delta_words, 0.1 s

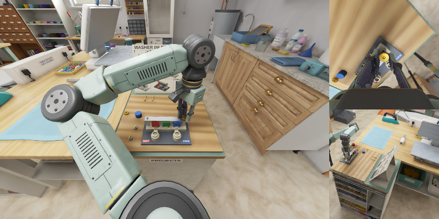R 86 330 317, 0 100 0, 59 0 -81, 23. Base. Head 0 43. Camera 435, 0 68 73, 100 0 0

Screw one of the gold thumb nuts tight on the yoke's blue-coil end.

R right 0 tipaway 0 open 11 B500500500 E500500
